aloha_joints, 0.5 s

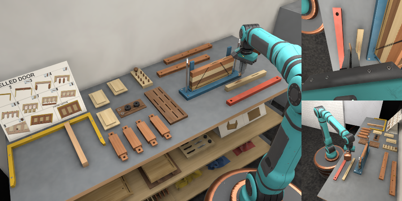R joints 20 -7 110 0 78 48, 543 -177 139, 0 1 -100, 93 38 0, 3. Base. Camera -309 616 915, 72 -22 -66, -35 -93 -8
[0.354, -0.130, 1.913, 0.007, 1.363, 0.831, 0.02, 0.000, 0.000, 0.000]

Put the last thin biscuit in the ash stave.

[0.527, 0.039, 1.830, -0.003, 1.274, 0.893, 0.00, 0.000, 0.000, 0.000]
